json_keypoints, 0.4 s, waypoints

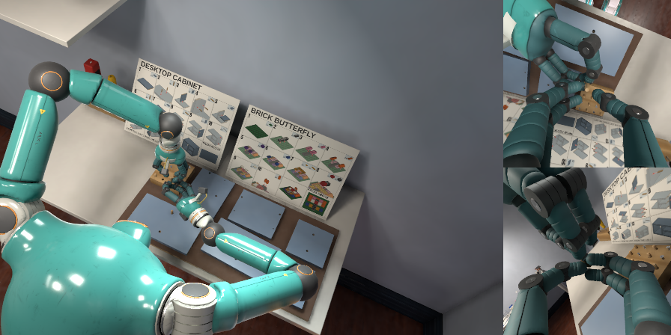R 409 52 185, 43 90 0, 71 -33 -62, 0, tips 0 -9 129, 12 7 130, -12 4 130. L 417 48 217, 0 0 -100, -27 96 0, 14, tips 0 16 145, 12 -16 146, -12 -15 146. Base. Camera -193 -351 1284, 58 14 -80, 41 -90 13
{"right": {"points": [357.4, -57.0, 185.6, 401.5, 54.9, 191.7, 415.7, 48.2, 179.3], "thumb": [0.0, -9.2, 129.3], "index": [11.5, 7.0, 130.5], "middle": [-11.5, 3.8, 129.7]}, "left": {"points": [417.1, 48.3, 336.9, 412.2, 64.8, 216.9, 421.3, 31.9, 216.9], "thumb": [0.0, 15.9, 145.0], "index": [11.5, -16.0, 146.3], "middle": [-11.5, -14.7, 146.4]}, "base": [0.0, 0.0, 0.000]}

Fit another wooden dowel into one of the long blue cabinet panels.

{"right": {"points": [357.5, -56.6, 185.6, 401.1, 55.5, 191.4, 415.4, 48.8, 179.1], "thumb": [0.0, -7.0, 128.0], "index": [11.5, 2.3, 127.6], "middle": [-11.5, 4.5, 130.4]}, "left": {"points": [415.8, 48.2, 333.8, 411.1, 65.6, 213.9, 420.2, 31.8, 213.7], "index": [11.5, -15.0, 146.3], "middle": [-11.5, -15.1, 146.4]}, "base": [-0.5, 0.3, 0.000]}
